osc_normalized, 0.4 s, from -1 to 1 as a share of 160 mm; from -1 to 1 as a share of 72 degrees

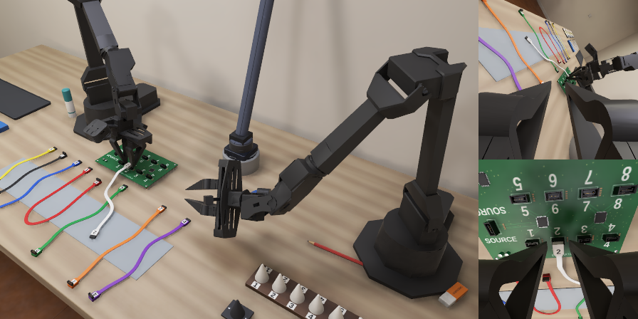R 194 -228 31, 15 0 -99, 2 100 0, 28. L 272 68 120, 8 -94 -32, -56 -31 77, 18. Camera 746 527 691, -65 -47 -59, -58 82 0

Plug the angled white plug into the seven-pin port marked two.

[0.006, 0.015, 0.134, 0.002, 0.000, 0.003, 0.15, 0.000, 0.000, 0.000, 0.000, 0.000, 0.000, 0.46]
